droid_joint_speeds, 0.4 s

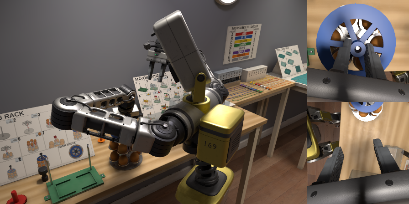R joints 114 42 -63 111 -52 101 -3, 304 -98 1273, 1 34 -94, 100 -4 0, 51. L joints 110 36 -99 129 -92 73 61, 360 61 1061, 26 -17 -95, -54 -84 0, 23. Torso joints 457. Base. Camera -304 738 1617, 54 -73 -41, -80 -59 0

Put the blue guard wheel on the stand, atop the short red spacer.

[0.00, 0.00, 0.00, -0.01, 0.00, 0.00, 0.00, 0.54, -0.02, 0.00, -0.02, 0.00, -0.03, -0.01, 0.01, 0.99, -0.001, 0.000, 0.000, 0.000]
